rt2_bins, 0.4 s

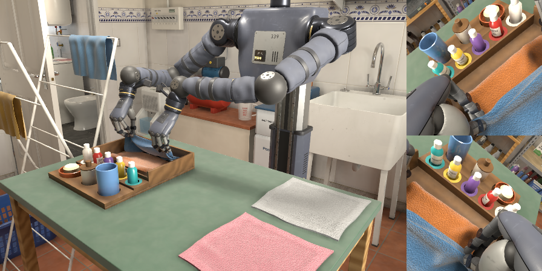R 463 -373 102, -24 10 -96, 97 11 -23, 0, tips 16 34 123, 21 47 125, 4 49 123, -12 47 121, -28 49 109. L 462 -202 88, -25 -10 -96, -96 13 23, 3, tips 17 -33 125, 21 -50 125, 8 -51 126, -13 -47 122, -28 -49 110. Base. Camera 1237 634 507, -73 -61 -32, -64 77 -1

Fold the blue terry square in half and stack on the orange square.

0 139 128 117 128 135 128 255 128 128 128 128 128 128 128 128 128 128 128 128 128 128 128 138 128 119 128 134 128 254 128 128 128 128 128 128 128 128 128 128 128 128 128 128 128 128 128 128
